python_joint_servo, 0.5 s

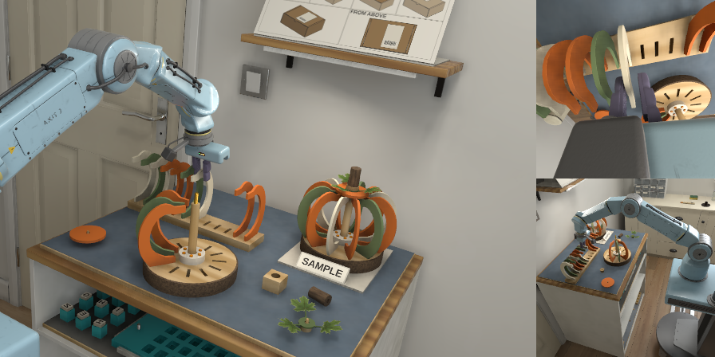R joints -1 57 2 60 -19 63 -14, 761 21 157, 17 0 -98, 1 -100 0, 16. Torso joints 592. Base. Camera -264 -664 610, 85 41 -34, 47 -87 12
arm.servo_j([-0.020, 0.988, 0.029, 1.041, -0.337, 1.099, -0.252])
arm.gripper.move(0.016)
torso.move(0.592)
base.move(0.000, 0.000, 0.000)

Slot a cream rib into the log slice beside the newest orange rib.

arm.servo_j([-0.020, 0.990, 0.029, 1.037, -0.338, 1.102, -0.253])
arm.gripper.move(0.000)
